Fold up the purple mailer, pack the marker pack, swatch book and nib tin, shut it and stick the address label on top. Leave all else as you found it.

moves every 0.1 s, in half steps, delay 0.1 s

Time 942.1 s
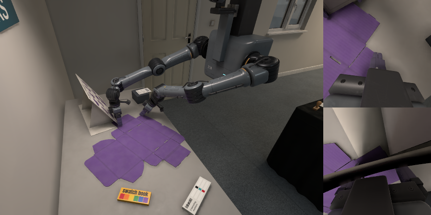C533 R428686491502600503456498590089e495600529 L466686512441580514524501597000e545601443

hold
hold
hold
hold
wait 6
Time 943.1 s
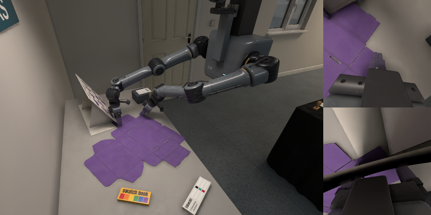C533 R428685491502600503456498590089e495600530 L466686512442580514524501597000e545601443

hold
hold
hold
hold
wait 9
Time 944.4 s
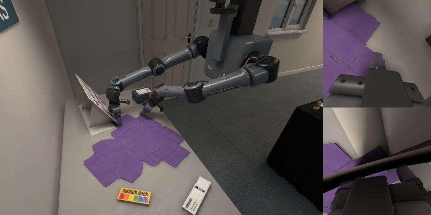C533 R428685491502600503456498590089e495600530 L466686512442580514524501597000e545601443

hold
hold
hold
hold
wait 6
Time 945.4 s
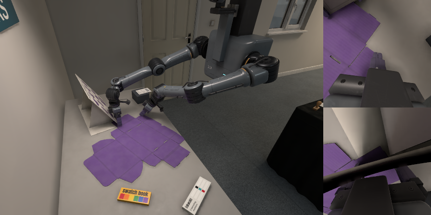C533 R428686491502600503456498590089e495600530 L466686512442580514524501597000e545601443

hold
hold
hold
hold
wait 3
